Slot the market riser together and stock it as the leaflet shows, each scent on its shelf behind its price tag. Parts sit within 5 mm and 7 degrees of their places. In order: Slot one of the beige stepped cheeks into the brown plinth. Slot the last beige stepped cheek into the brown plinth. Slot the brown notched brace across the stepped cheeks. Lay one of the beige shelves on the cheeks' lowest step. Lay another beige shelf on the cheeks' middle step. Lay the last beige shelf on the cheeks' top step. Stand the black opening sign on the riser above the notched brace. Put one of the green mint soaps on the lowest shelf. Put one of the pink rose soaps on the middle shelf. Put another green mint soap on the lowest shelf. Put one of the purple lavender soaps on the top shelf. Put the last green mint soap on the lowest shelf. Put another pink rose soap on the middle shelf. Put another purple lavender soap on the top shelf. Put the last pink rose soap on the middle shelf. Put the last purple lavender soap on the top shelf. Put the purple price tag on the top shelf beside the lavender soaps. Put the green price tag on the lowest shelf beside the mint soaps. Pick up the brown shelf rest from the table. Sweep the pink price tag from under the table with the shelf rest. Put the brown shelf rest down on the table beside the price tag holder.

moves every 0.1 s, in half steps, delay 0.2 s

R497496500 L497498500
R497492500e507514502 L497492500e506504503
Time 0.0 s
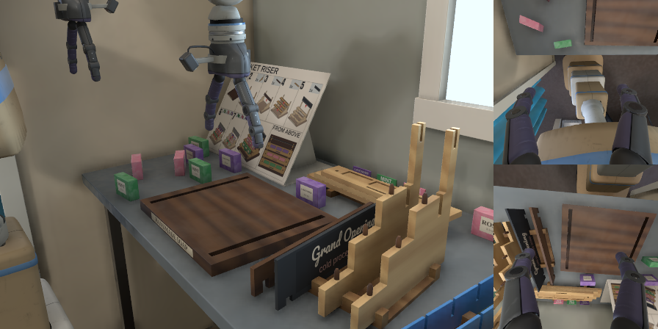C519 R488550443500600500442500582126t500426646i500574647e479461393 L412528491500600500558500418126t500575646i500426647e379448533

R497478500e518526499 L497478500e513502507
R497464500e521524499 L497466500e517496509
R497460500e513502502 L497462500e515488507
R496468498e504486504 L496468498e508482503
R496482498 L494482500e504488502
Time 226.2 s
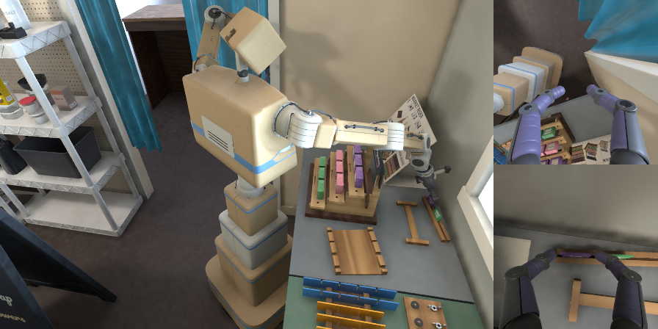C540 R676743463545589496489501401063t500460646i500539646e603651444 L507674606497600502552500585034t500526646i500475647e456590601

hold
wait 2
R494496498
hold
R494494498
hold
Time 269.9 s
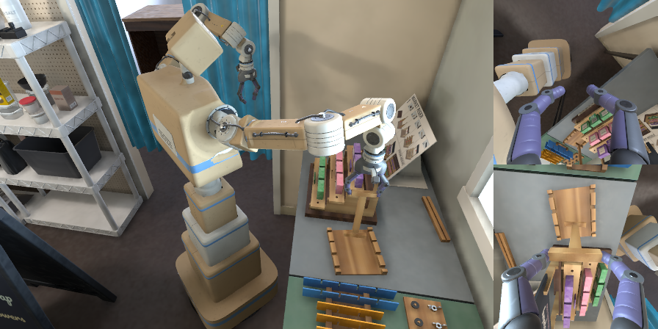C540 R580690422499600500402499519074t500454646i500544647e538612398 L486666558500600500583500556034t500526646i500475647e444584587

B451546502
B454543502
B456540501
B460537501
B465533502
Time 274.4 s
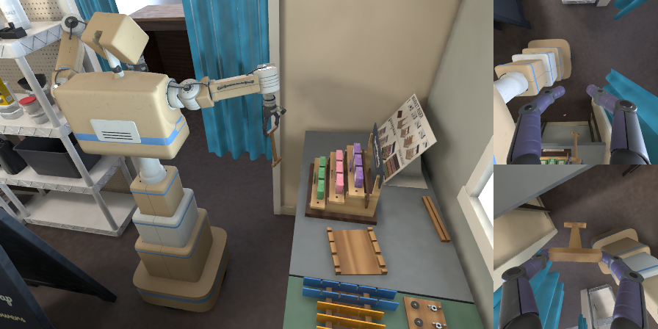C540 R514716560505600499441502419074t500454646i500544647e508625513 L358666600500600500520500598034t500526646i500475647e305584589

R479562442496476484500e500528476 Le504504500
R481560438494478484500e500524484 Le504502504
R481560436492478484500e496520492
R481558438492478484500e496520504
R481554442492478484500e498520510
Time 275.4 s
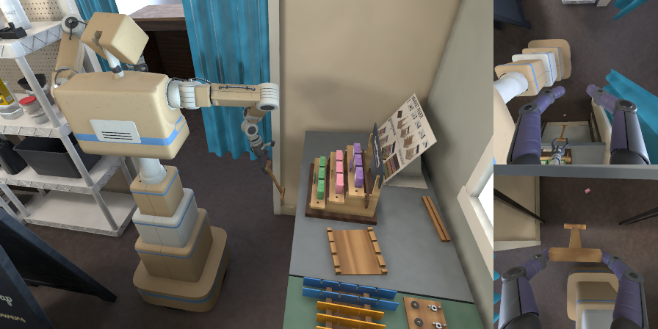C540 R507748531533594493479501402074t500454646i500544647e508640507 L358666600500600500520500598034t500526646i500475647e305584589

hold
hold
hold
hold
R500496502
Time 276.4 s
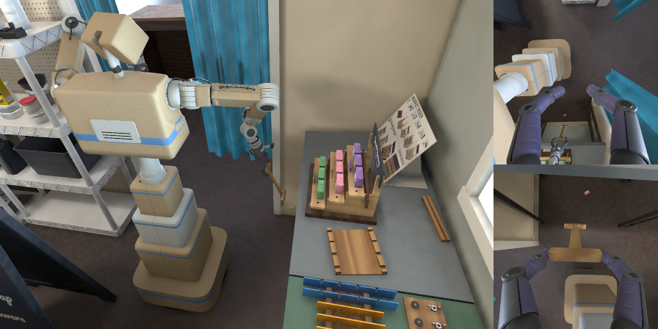C540 R506750530534594493480500402074t500454646i500544647e508641509 L358666600500600500520500598034t500526646i500475647e305584589

R498500498 L498502498
R498506498e500514494 L498508498e504514504
R498514498e500526492 L496516498e502528506
R498520498e500530494 L496522498e502536506
R498526500e500534496 L496528498e504540506
R498534498e500542496 L498536498e504546508
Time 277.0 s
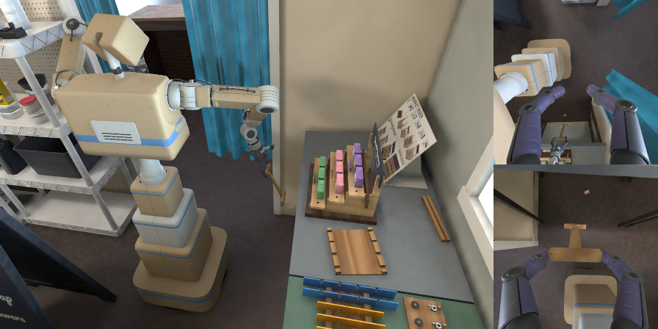C540 R506752530533594493479500402074t500454646i500544647e508644508 L358669600500600500520500598034t500526646i500475647e305587590

R498540498e500546498 L498542498e504550510
R498548498e498548502 L498548498e504554512
R496544500e500546502 L496546498e504550510
R498536498e500542500 L496540498e504546506
R498534498e500540498 L496536498e504544504
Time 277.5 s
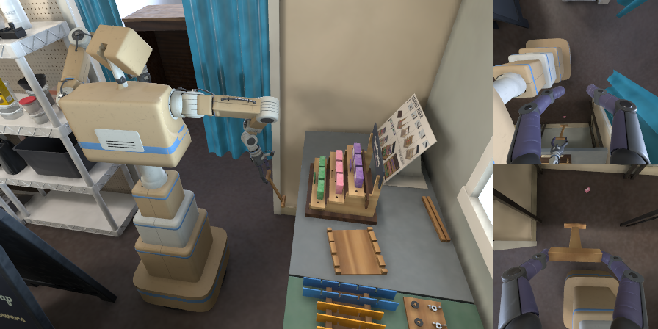C540 R506763530533594493480500402074t500454646i500544647e508656507 L358680600500600500520500598034t500526646i500475647e305600593

R498534498e500540498 L496534498e504544504
R498536498e500542500 L498538498e504546504
R498536498e500542500 L498540498e504546504
R498540498e500544500 L498540498e504548506
R498540498e500546500 L498540498e504548508
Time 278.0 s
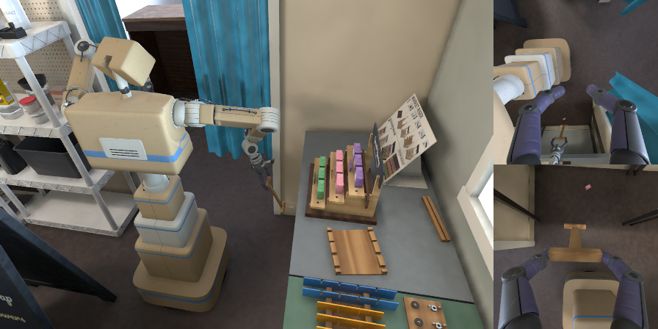C540 R506774530533594493479500402074t500454646i500544647e508667507 L358691600500600500520500598034t500526646i500475647e305612594

R498538500e500544500 L496540498e504546506
R498534500e500540500 L496538498e504544504
R498534498e500540500 L498536498e504544504
R498538498e500542502 L498538498e504546506
R498540498e500544502 L496540498e504548506
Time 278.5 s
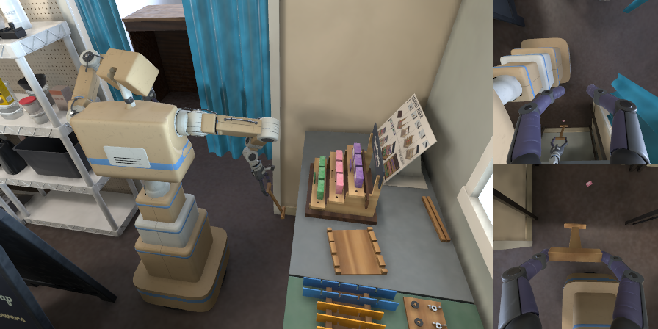C540 R506786530533594493480500402074t500454646i500544647e508679506 L358703600500600500520500598034t500526646i500475647e305625596

R498540500e500544502 L496542498e504548506
R498536500e500542500 L498540498e504546506
R498536498e500542500 L498538498e504546506
R498534498e500540500 L498536498e504544506
R498534498e500538500 L498536498e504542506
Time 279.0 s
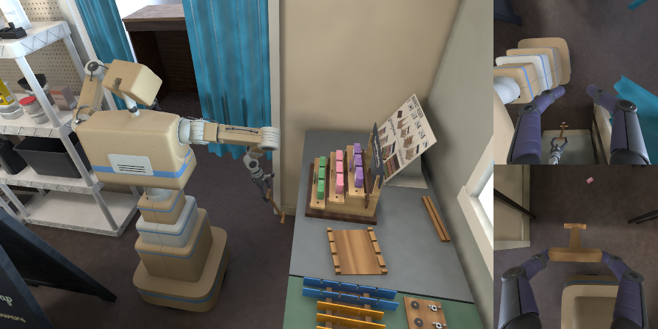C540 R506797530533594493480500402074t500454646i500544647e508690506 L358714600500600500520500598034t500526646i500475647e305638597

R498536498e500540502 L498536498e504542506
R500534498e500540502 L498536498e504542504
R498538500e500544502 L496540498e502544506
R498538500e500544502 L496540498e502542506
R498534498e500540502 L498536498e504538504
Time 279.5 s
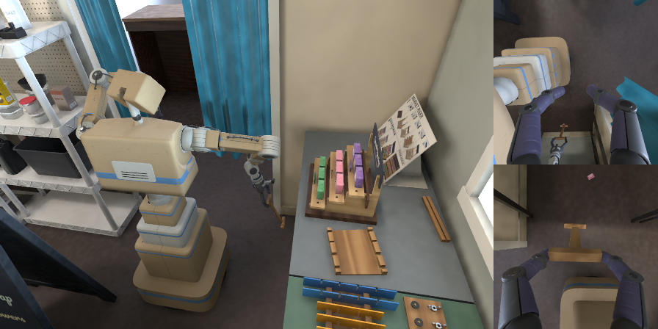C540 R506808530534594493479500402074t500454646i500544647e508701506 L358725600500600500520500598034t500526646i500475647e305649599

R498534498500498500500e502538502 L498534498e504538504
R498538500e500540504 L498538498e504540506
R498534500e500540502 L498536498e502540506
R500534498e502538502 L498536498e502538504
R500538498e502542502 L496538498e502542504
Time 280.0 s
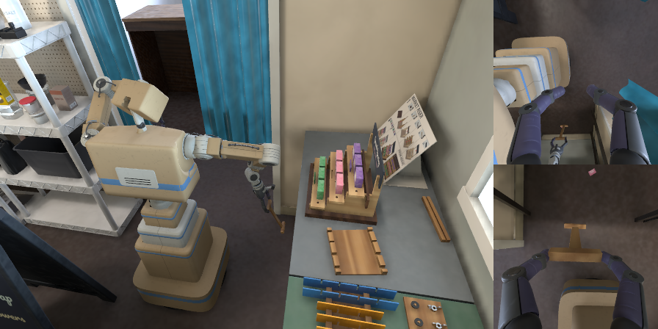C540 R506819530533594493480500402074t500454646i500544647e508712506 L358736600500600500520500598034t500526646i500475647e305660600

R498540500e500546502 L498542498e502546506
R498540498e500544502 L498542498e504544506
R500538500e502542502 L498540498e504542506
R500530500e502538502 L498530498e502538504
R498524498e502532500 L498524498e502534502
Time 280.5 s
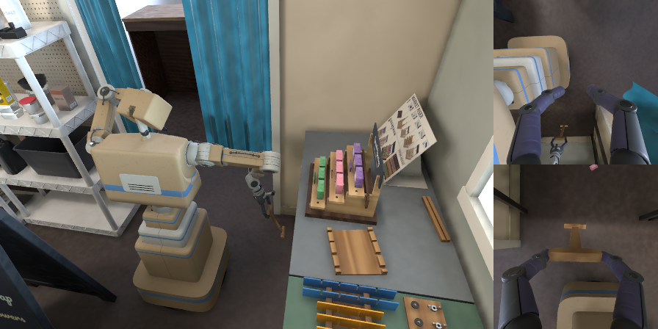C540 R506830529533594493480499402074t500454646i500544647e509723507 L358747600500600500520500598034t500526646i500475647e305672602

R498516500e502526500 L496518498e502526502
R500510500 L498512498
L498504498
R498500500
hold
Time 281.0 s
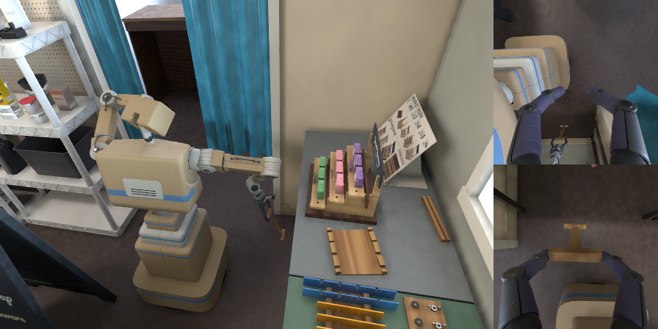C540 R506837530533594493480500402074t500454646i500544647e509730506 L358753600500600500520500598034t500526646i500475647e305679602

hold
hold
L498500498
R498506498e500512500 L498508498e502510502
R498516498e500522500 L498518500e502522504
R498526498e500532502 L498528500e502532506
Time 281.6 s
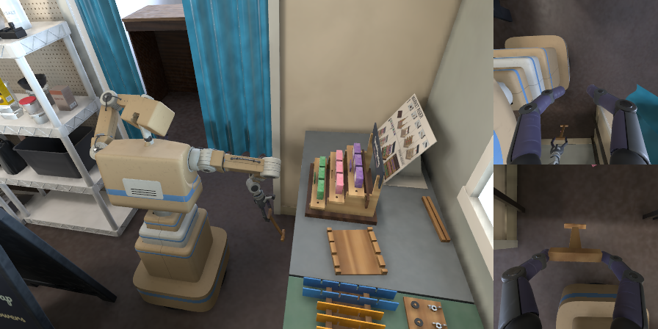C540 R506837530533594493480500402074t500454646i500544647e509730507 L358754600500600500520500598034t500526646i500475647e305679602

R500534498e502536504 L498536498e502538508
R500544498e500544506 L498544498e504546510
R498550498e500550506 L498552500498500500500e504552514
R498544496e500546506 L498548498e504548512
R498540498e502542506 L498542498e504544510
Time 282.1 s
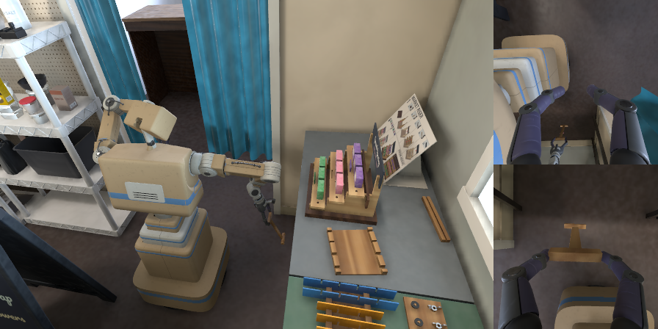C540 R506846530533594493480500402074t500454646i500544647e509739507 L358763600500600500520500598034t500526646i500475647e305688604

R498538498500500500500e502542506 L498540498e504544508
R498540498e502544506 L498542498e504544510
R500538498e502540506 L498538498e504542510
R500534500e502536506 L498534498e504540508
R500534500e502538506 L498536498e504540508
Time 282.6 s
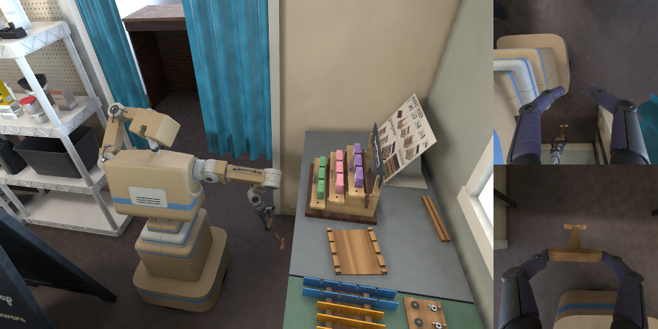C540 R506859529533594492480499402074t500454646i500544647e510750508 L358776600500600499520501598034t500526646i500475647e306701607

R498538498e502540508 L498542500e504544510
R498540498e502542508 L498542500e504546512
R500538500e502540508 L498540498e504544510
R498538498e502540508 L498540498e504544510
R498540500e502540510 L498540498e504544512
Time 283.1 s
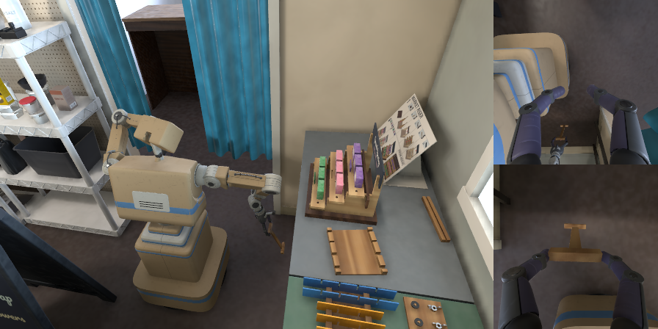C540 R506870529533594492480499402074t500454646i500544647e510760510 L358787600500600499520501598034t500526646i500475647e306712610

R500538498e502538508 L498538498e504542510
R500536500e502536508 L498536498e504542510
R500536498e502538510 L498538498e504544510
R500536502e502538510 L498538498e504544510
R498536502e502536510 L498536498e504542510
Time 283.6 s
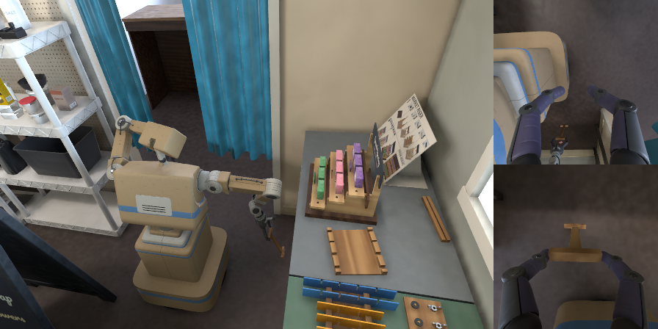C540 R506882529533594492480499402074t500454646i500544647e511770512 L358799600500600499520501598034t500526646i500475647e306724612

R500528500e504528510 L498528498e504536506
R500516500502500498500e504518510 L498516498502500500500e502526504
R500506502
L498500498
hold
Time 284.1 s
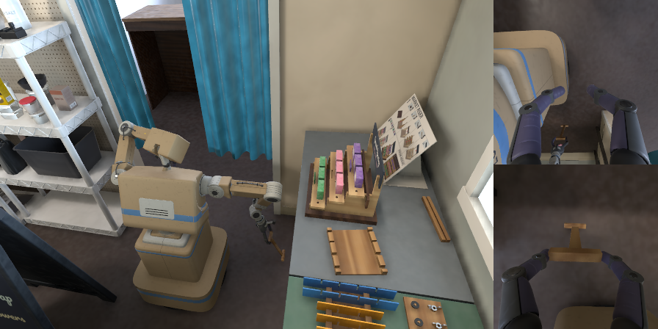C540 R506891530534594493480500402074t500454646i500544647e512778515 L358807600500600500520500598034t500526646i500475647e307734614

hold
hold
R510502492500500498500
R524506484500500496500t500524496i500466492
R540510477498500494500t500525496i500465492
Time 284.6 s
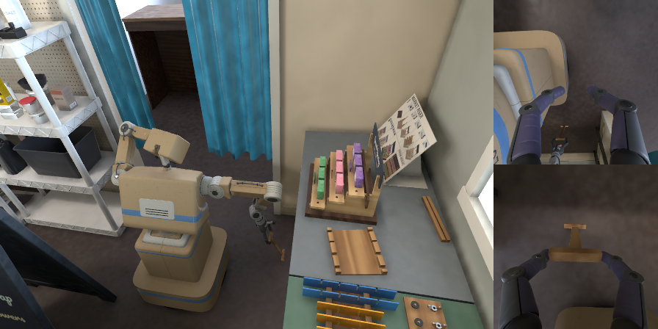C540 R506891530534594493480500402074t500454646i500544647e512778515 L358807600500600500520500598034t500526646i500475647e307734614

R552512471498500492500
R563514465498500490500
R567516463498500488500
R571518463498500488500
R571518463498500488500
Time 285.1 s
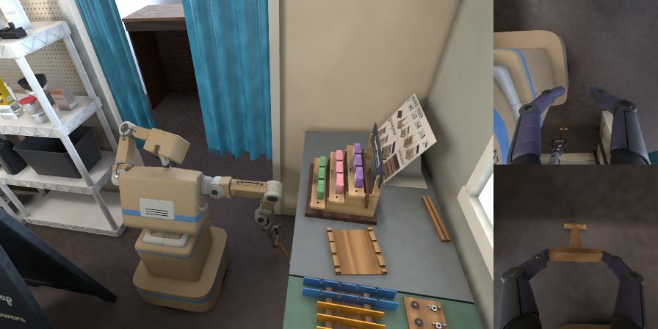C540 R518894523539592492480500402074t500454646i500544647e512777515 L358808600500600500520500598034t500526646i500475647e307734614

R569516461498500488500
R569516461498500486500
R569518461498500486500
R571518461498500488500
R569516461498500488500
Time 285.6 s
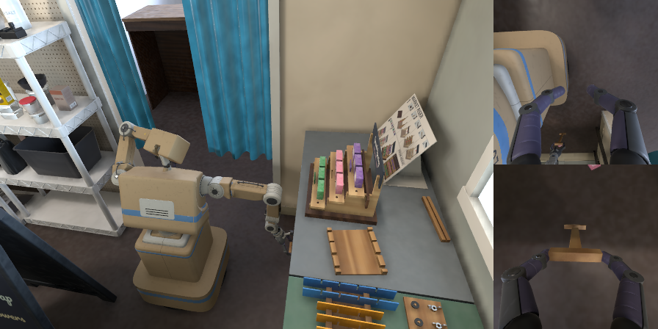C540 R538900513549587490480500402074t500454646i500544647e511782513 L358808600500600500520500598034t500526646i500475647e307734614

R567516463498500488500
R563516467498500488500
R557514469498500490500
R542508477498500492500
R530504484498500494500
